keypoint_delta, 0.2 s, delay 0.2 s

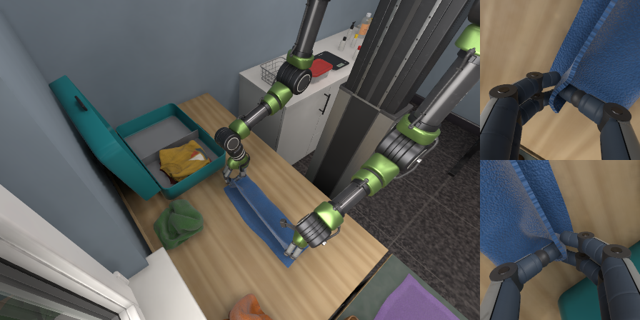R -4 878 613, -21 97 -16, -94 -24 -25, 0, tips 0 -5 141, 12 9 144, -12 5 144. L 210 879 316, -21 97 -16, 48 24 84, 0, tips 0 5 141, 12 -8 144, -12 -6 144. Base. Camera 942, 3 77 64, 100 -3 0

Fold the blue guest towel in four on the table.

R486519491510501508510503508t500523486i500479489m500482490 L486518488510503508510505508t500478486i500520490m500517490 B500500500
